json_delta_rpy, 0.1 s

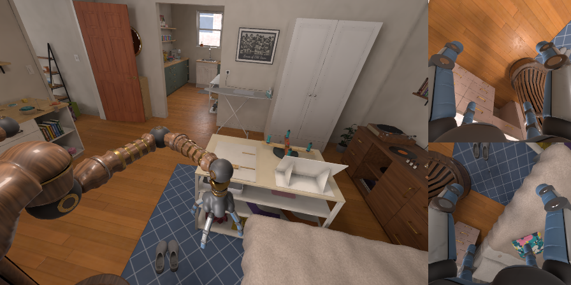R 163 -723 1106, 0 0 -100, -45 -89 0, 195, tips 0 -110 179, 110 0 179, 0 110 179, -110 0 178. L 250 662 1080, 0 0 -100, 95 -31 0, 195, tips 0 110 179, 110 0 179, 0 -110 179, -110 0 179. Base. Camera -304 -667 1790, 85 -5 -53, -2 -100 6

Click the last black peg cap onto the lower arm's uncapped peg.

{"right": {"position": {"x": 0.6, "y": 0.8, "z": 0.4}}, "left": {"position": {"x": 0.6, "y": 0.7, "z": -0.6}}, "base": {"forward": -2.6, "left": -2.5, "turn_left": 0.2}}
